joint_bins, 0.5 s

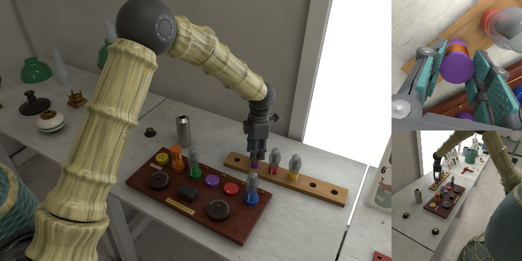R joints 138 0 -16 95 15 -46 32, 782 -368 92, -1 0 -100, -83 -56 0, 36. Torso joints 486. Camera -33 -620 852, 67 41 -62, 48 -87 -5

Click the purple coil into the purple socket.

152 126 136 148 115 127 104 53 128
